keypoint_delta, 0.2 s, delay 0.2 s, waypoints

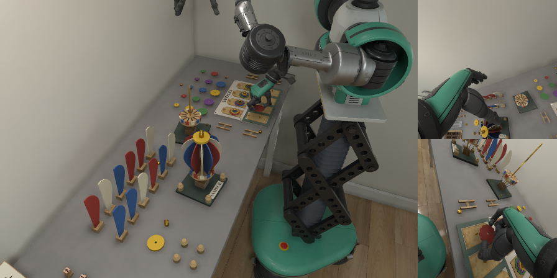R 225 925 1205, 2 100 -5, -93 0 -38, 26, tips 17 19 107, 16 74 108, 6 45 63, -10 42 56, -22 41 51. L -32 433 1072, 0 100 0, 99 0 -11, 96, tips 15 12 123, 21 -106 124, 4 -106 125, -13 -107 122, -28 -104 102. Base. Camera 975, 0 68 74, 100 0 0

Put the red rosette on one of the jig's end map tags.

R506519486486501493514500504t499506498i501493498m500500500r500500500l500501500 L500500501500499499500499500 B500499500
